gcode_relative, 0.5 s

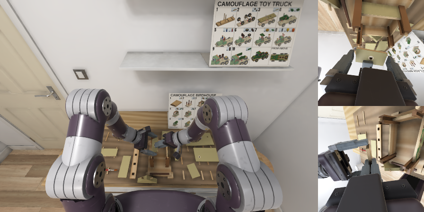R 377 14 226, 8 76 -65, 11 -65 -75, 8. L 384 36 220, 11 -67 -74, 99 1 14, 94. Base. Camera 25 1 864, 73 1 -69, 2 -100 0

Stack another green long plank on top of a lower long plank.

T1 G91 G1 X-4.1 Y-1.7 Z-2.9 A-6.3 B-5.9 C7.2 S0.0
T2 G91 G1 X2.4 Y58.6 Z-1.7 A5.2 B1.1 C0.6 S94.0
